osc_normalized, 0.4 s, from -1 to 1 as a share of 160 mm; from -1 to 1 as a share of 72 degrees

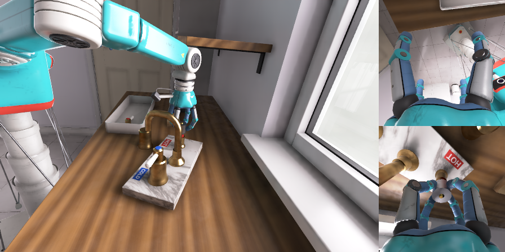R 415 -552 107, 0 -1 -100, 91 41 0, 29, tips 0 -22 123, 21 0 122, 0 21 123, -22 0 122. L 412 74 298, 0 0 -100, 0 -100 0, 126, tips 0 73 123, 73 0 123, 0 -73 123, -73 0 123. Base. Camera 46 -966 379, 63 64 -44, 74 -67 9

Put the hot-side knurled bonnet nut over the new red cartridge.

[-0.003, -0.003, -0.127, 0.000, 0.000, 0.000, 0.79, 0.000, 0.053, -0.046, -0.066, 0.000, -0.072, 0.000, -0.063, -0.076, 0.066, 0.000, -0.066, 0.000, 0.000, 0.000, 0.000, 0.000, 0.000, -1.00, 0.000, 0.000, 0.000, 0.000, 0.000, 0.000, 0.000, 0.000, 0.000, 0.000, 0.000, 0.000, 0.000, 0.000, 0.000]
